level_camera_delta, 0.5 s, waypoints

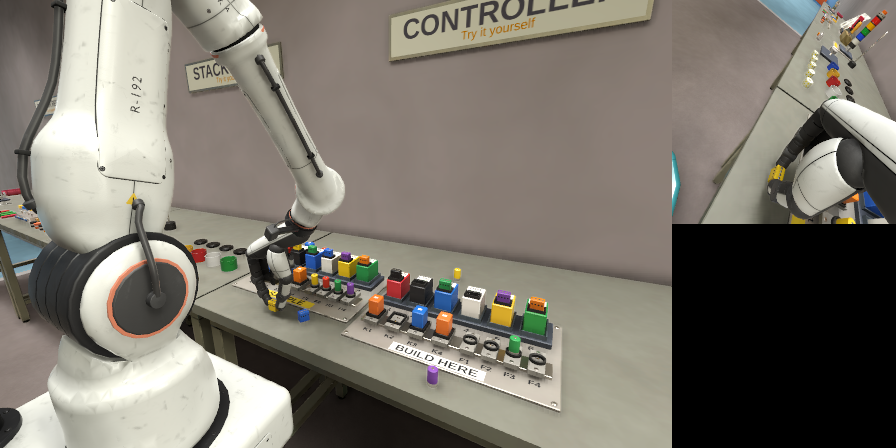R -156 363 670, 0 100 0, -80 0 59, 4, tips 21 47 176, 22 84 178, 9 61 101, -14 57 89, -30 56 81. Base. Camera 1150, -1 28 96, 100 4 0

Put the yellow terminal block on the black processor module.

R610460500499501501496t502524492i504476491m500500493r500501493l500502495 B500500500
